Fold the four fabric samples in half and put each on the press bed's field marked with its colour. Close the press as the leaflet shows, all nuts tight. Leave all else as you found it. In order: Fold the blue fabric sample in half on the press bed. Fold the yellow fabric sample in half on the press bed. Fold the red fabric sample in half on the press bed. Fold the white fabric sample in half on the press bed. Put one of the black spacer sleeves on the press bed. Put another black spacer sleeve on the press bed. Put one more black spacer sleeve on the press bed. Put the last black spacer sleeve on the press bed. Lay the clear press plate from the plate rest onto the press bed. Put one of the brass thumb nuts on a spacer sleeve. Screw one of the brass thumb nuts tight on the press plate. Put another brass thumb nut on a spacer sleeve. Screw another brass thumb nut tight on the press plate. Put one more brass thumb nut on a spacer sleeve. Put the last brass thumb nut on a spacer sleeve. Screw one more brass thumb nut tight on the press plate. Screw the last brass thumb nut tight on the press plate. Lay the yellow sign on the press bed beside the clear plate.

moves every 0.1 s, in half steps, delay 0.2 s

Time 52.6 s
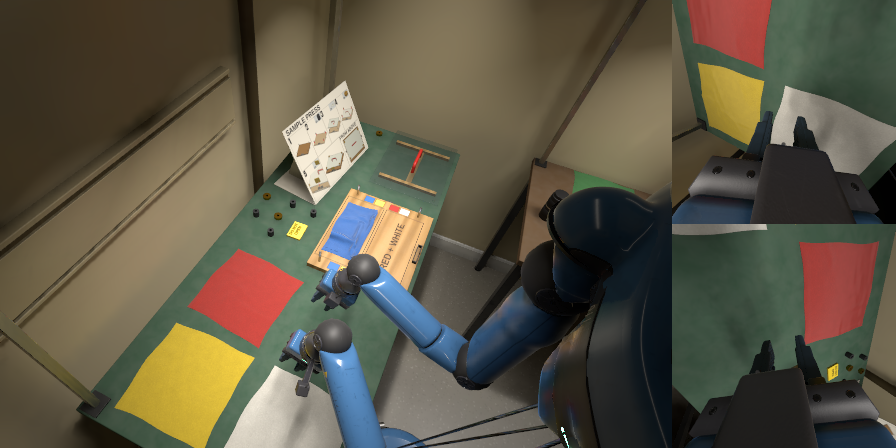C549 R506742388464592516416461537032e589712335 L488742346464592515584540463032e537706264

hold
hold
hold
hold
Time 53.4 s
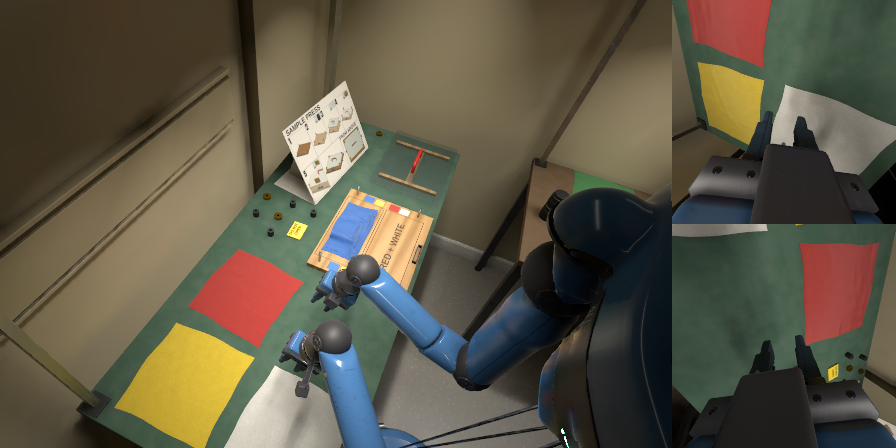C549 R506742387464592516416461537032e589712335 L488742346464592515584540463032e537706264

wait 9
R485492496499500498516 L484494494499500498516
R467486490498500494500 L467486488498500494500
R450480485497500493500 L449478483497500493500
R436474482496498491500 L436474478496498491500
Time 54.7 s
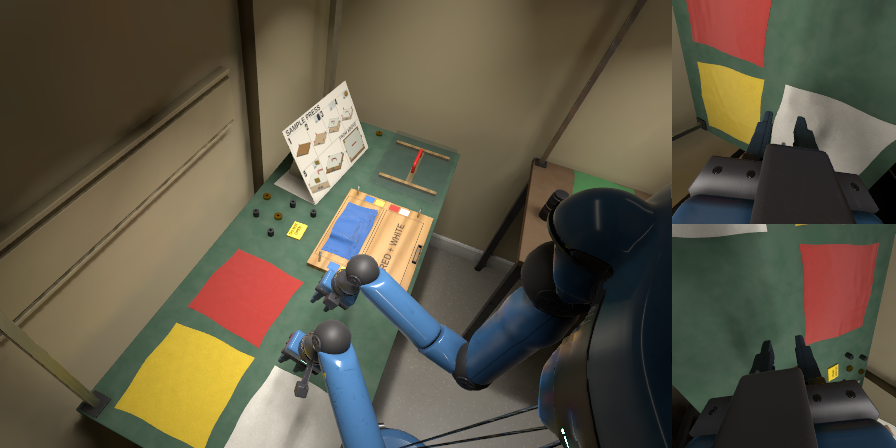C549 R504740387465592516415462537032e586711337 L486741345464592515585539463032e535705265

R426470480495498489500 L428470475495498489500
R422468477495498489500 L422468471495500489500
R422466477495500489500 L420466472495500489500
R422464477495500489500 L422466471495498489500
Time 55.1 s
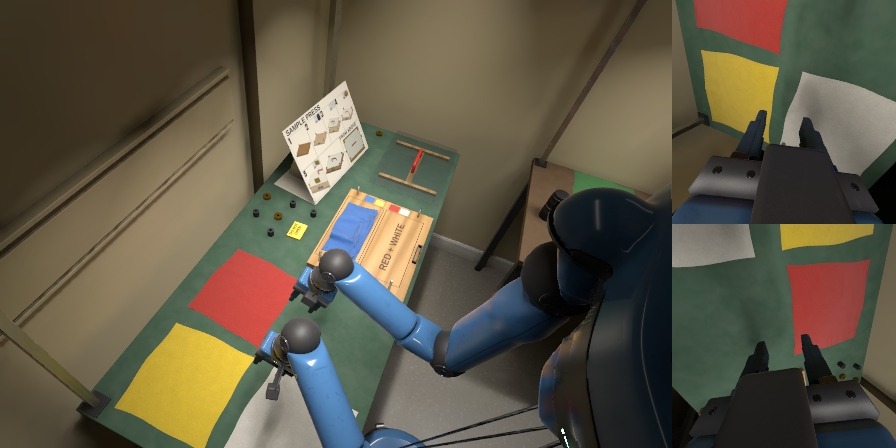C549 R489735383472595512412470537048e569708344 L471735340472595512588531463048e526702269

R422466477495498489500 L422466471495498489500
R422466477495498489500 L420466472495498489500
R422464477495498489500 L420464472495498489500
R421464478495498489500 L422466471495500489500
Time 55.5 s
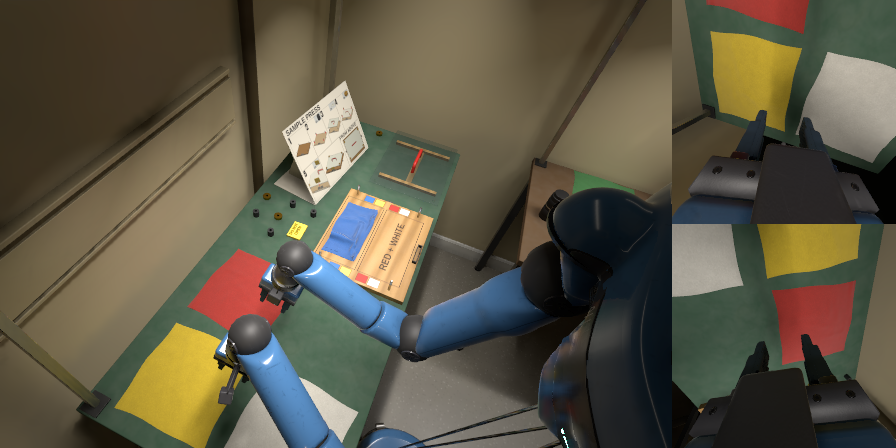C549 R472728378481598509410479537048e549700348 L453727334480598508590522462048e513696273

R422466475493500490500 L422466471495500489500
R422466477494500492500 L423466473495498489500
R422464477496498491500 L423464473495498489500
R424464476495498489500 L424464472495498489500
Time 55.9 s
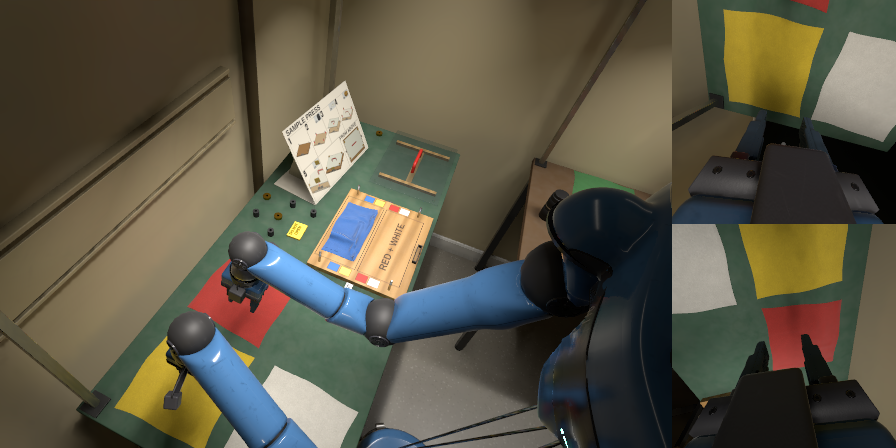C549 R454720373490599504408489538048e530687350 L436720328489599505592512462048e498685276

R432468479496500491500 L432468473496498491500
R443474485497500493500 L442474477497500493500
R459480487498498494500 L456480484498500494500
R472486490 L472484490498500496500
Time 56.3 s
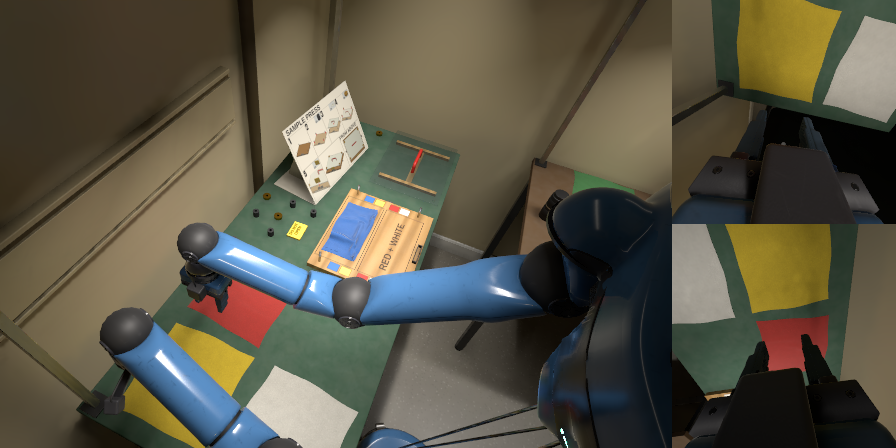C549 R438713368498600501407498537048e514667350 L420713322498600501593503463048e484670277

R487492495498500501500 L487490495
R497496499
R501500502500500500500
hold
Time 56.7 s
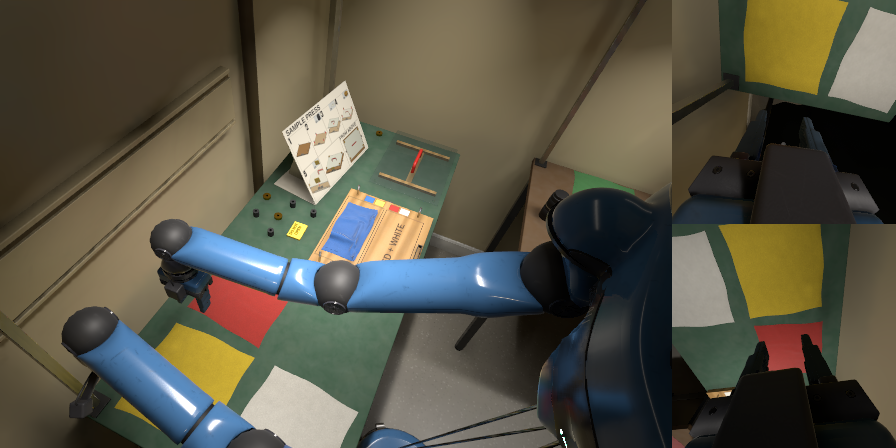C549 R432711366500600500407500536048e510660350 L414711320500600500593500463048e480665278

hold
hold
R502504499 L500506500
R502514499e500516500 L502516499e500516500
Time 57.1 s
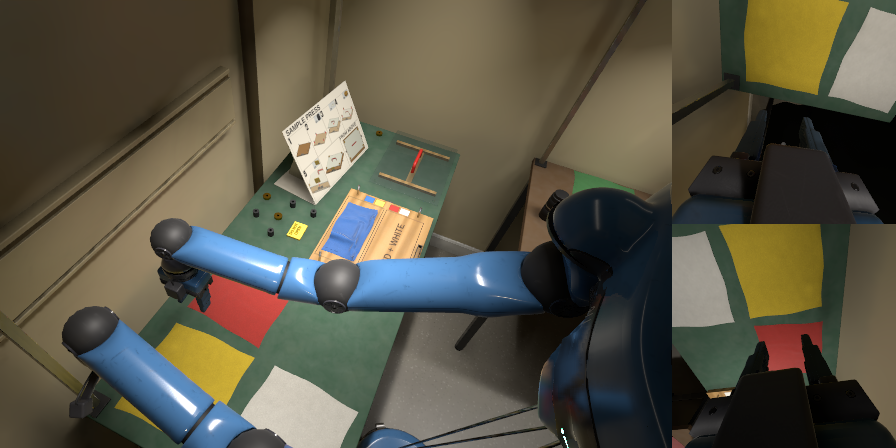C549 R432711367500600500407500536048e510660350 L414711320500600500593500463048e481665278

R500526500e500530500 L502526499e500532500
R500536500e500540500 L500536500e500540500
R500544500e500542500 L498544501e500540500
R500552500e500542500 L500552500e502542499
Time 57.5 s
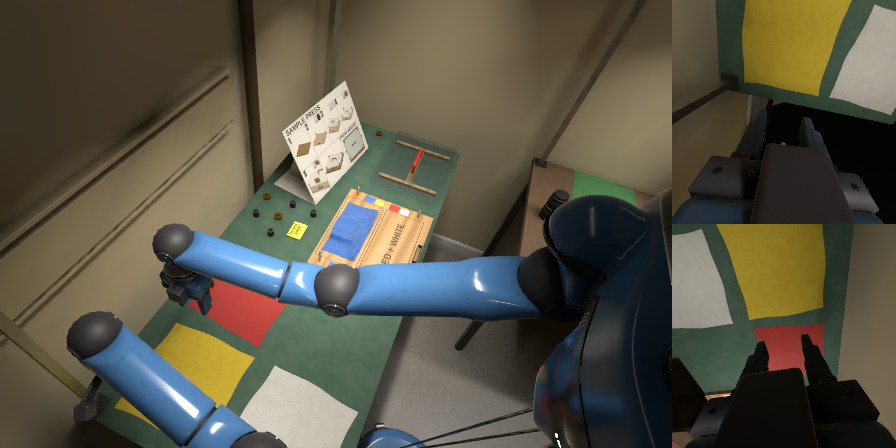C549 R433716367500600500407500536048e510666350 L414716320500600500593500463048e481671278

R500548500e500540500 L502546499e502542499
R502540499e500540500 L502540499e500540500
R502534499e500538500 L502534499e500538500
R500532500e500536500 L500534500e500536500
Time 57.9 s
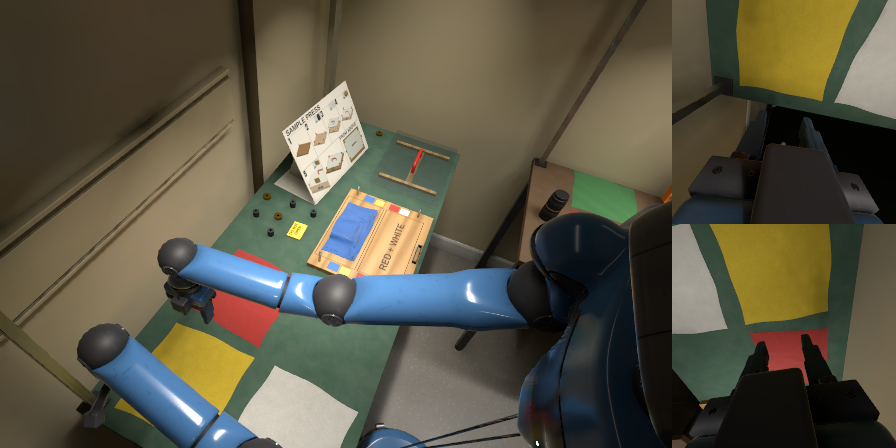C549 R433728367500600500407500536048e510675350 L414728320500600500593500463048e481680277

R500536500e500538500 L500536500e500538500
R500538500e500540500 L500536500e500540500
R500542500e500542500 L500542500e500542500
R500542500e500542500 L500544500e500542500
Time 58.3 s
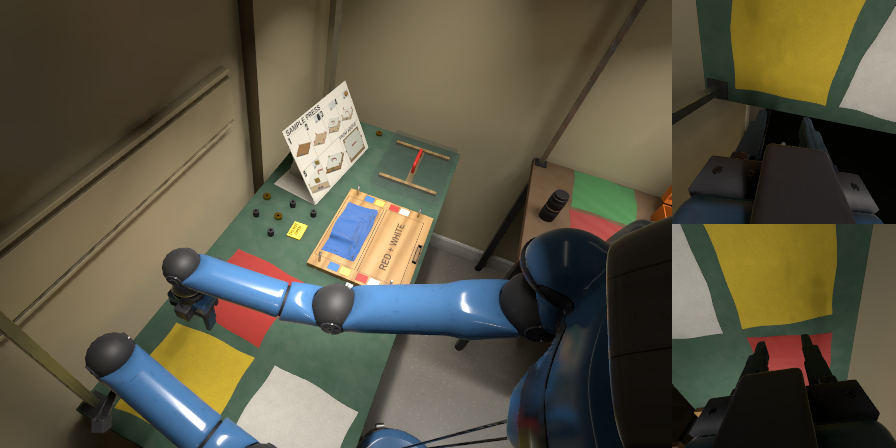C549 R432737367500600500407500536048e510683350 L414736320500600500593500463048e481689277

R502540499e500542500 L502542499e500542500
R502536499e500540500 L502536499e500540500
R500534500e500538500 L500534500e500538500
R500538500e500538500 L500536500e500540500
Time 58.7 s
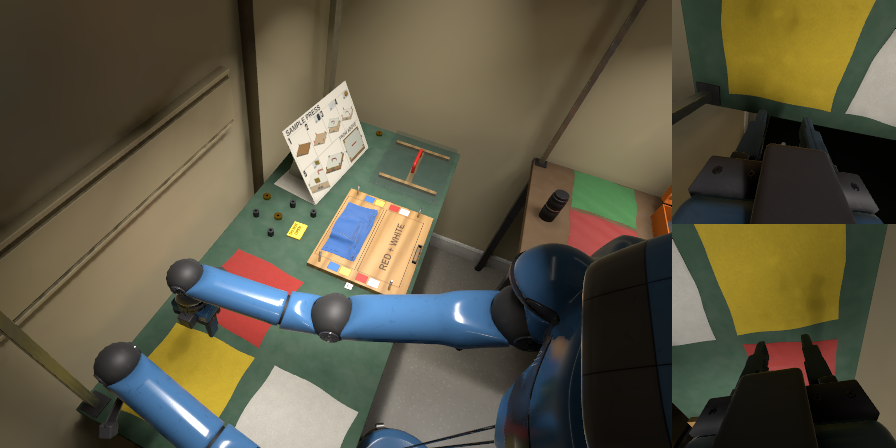C549 R432746367500600500407500536048e510693350 L414746320500600500593500463048e481698277

R500542500e500540500 L500540500e500540500
R500540500e500540500 L500540500e500540500
R500538500e500540500 L502540499e500540500
R502534499e500540500 L502534499e500540500
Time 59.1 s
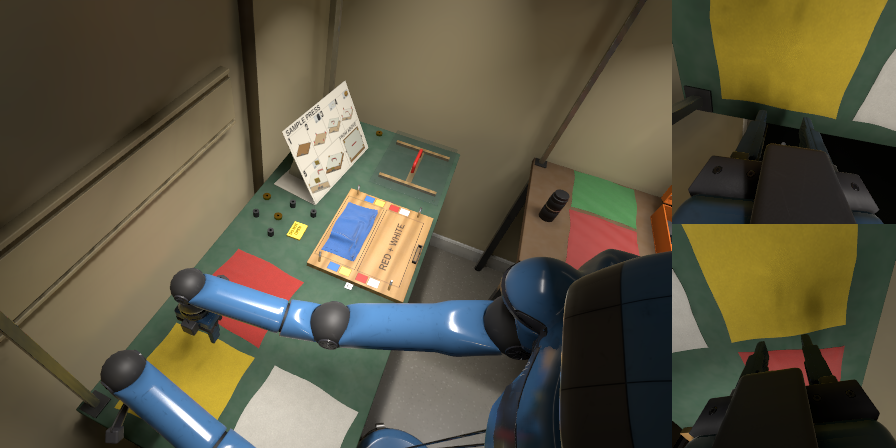C549 R432754367500600500407500536048e510701350 L414754320500600500593500463048e481707277

R502526499e500538500 L500526500e498536501
R500514500e498524501 L501514502e498522501
hold
hold
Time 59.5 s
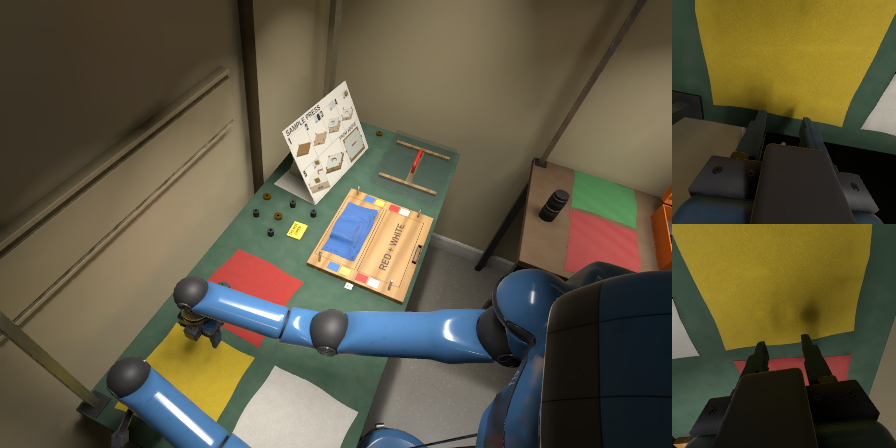C549 R432760367500600500407500536048e510709350 L414760320500600500593500463048e481714278

hold
hold
hold
R501526502 L498526501
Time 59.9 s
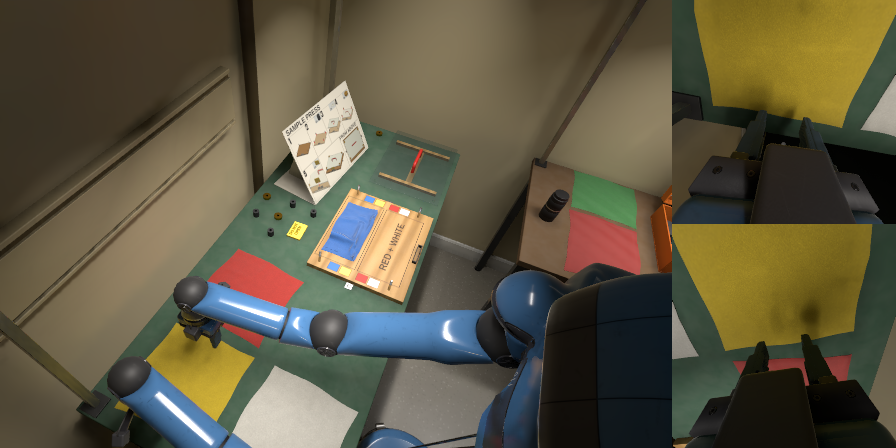C549 R432759367500600500407500536048e510709350 L414759320500600500593500463048e481714278

R502550504 L499550503
R500560504500502500500 L500558504
R500554504 L500554504
R501532502 L499532503
